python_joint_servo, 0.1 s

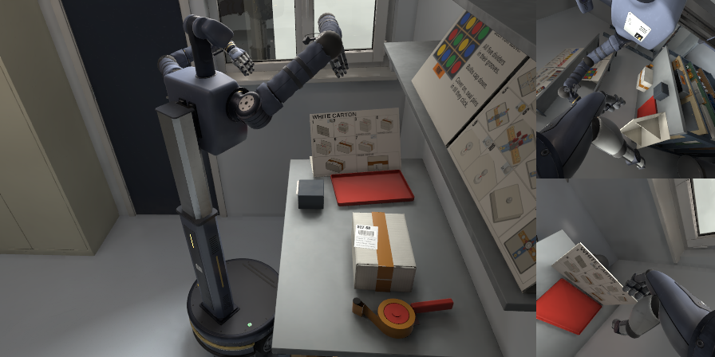R joints 129 27 -121 78 108 -78 -10, 594 -207 478, -9 -58 -81, 65 58 -49, 56, tips 15 12 124, 21 82 125, 4 82 125, -12 83 122, -28 85 109. L joints 79 70 -69 91 149 -84 -103, 470 263 421, 21 -52 -83, 49 79 -37, 96, tips 15 12 123, 22 -105 124, 4 -106 125, -12 -107 122, -28 -103 103. Torso joints 870. Base. Camera -757 -1173 1095, 55 61 -57, 70 -71 -8
right.servo_j([2.248, 0.466, -2.105, 1.368, 1.883, -1.368, -0.180])
right.gripper.move(0.056)
right.move_thumb(0.015, 0.012, 0.124)
right.move_index(0.021, 0.082, 0.125)
right.move_middle(0.004, 0.082, 0.125)
right.move_ring(-0.012, 0.083, 0.122)
right.move_little(-0.028, 0.085, 0.109)
left.servo_j([1.385, 1.220, -1.208, 1.592, 2.597, -1.465, -1.798])
left.gripper.move(0.096)
left.move_thumb(0.015, 0.012, 0.123)
left.move_index(0.022, -0.105, 0.124)
left.move_middle(0.004, -0.106, 0.125)
left.move_ring(-0.012, -0.107, 0.122)
left.move_little(-0.028, -0.103, 0.103)
torso.move(0.870)
base.move(0.000, 0.000, 0.000)

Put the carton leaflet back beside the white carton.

right.servo_j([2.248, 0.465, -2.103, 1.366, 1.884, -1.370, -0.179])
right.gripper.move(0.055)
right.move_thumb(0.015, 0.011, 0.124)
right.move_little(-0.028, 0.086, 0.109)
left.servo_j([1.385, 1.220, -1.205, 1.591, 2.597, -1.468, -1.796])
left.move_index(0.022, -0.105, 0.125)
left.move_little(-0.028, -0.105, 0.102)
torso.move(0.864)
